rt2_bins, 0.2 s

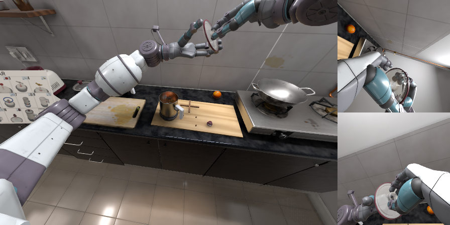R 724 -75 449, 23 75 -61, 97 -18 14, 22, tips 21 35 153, 33 77 154, 8 77 154. L 736 -52 435, -32 -76 57, -57 63 53, 119, tips 22 19 149, 30 -134 151, 6 -136 151. Base. Head 10 47. Camera 213 14 547, 67 12 -73, 17 -99 0

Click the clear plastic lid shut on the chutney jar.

0 127 125 130 128 128 128 241 128 128 128 128 128 128 128 128 128 130 136 128 128 128 128 0 128 128 128 128 128 128 128 128 128 128 128 128 128 128
